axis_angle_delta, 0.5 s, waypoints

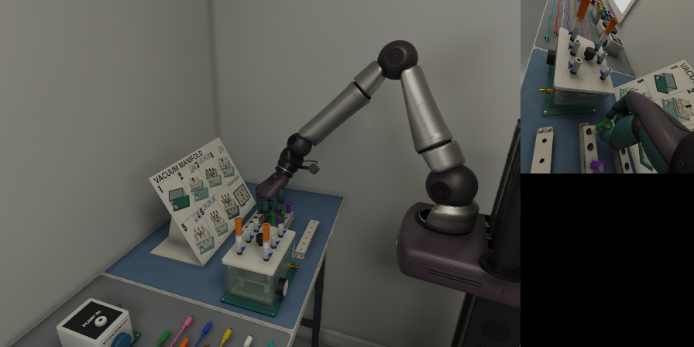R 520 97 112, 0 0 -100, 48 88 0, 2, tips 15 33 124, 16 56 125, 7 44 72, -10 41 63, -21 39 57. Base. Camera 112 912 643, 44 -81 -39, -88 -48 -1

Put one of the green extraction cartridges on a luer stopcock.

position: -0.2 6.8 10.6; rotation: 0.21 -0.98 0.02 0.4; gripper: 0.0; thumb: 0.3 2.9 -1.2; index: 0.5 -2.7 -1.4; middle: 0.0 0.0 -0.5; ring: 0.0 0.0 -0.4; little: 0.0 0.0 -0.4
base: -0.1 0.0 0.0
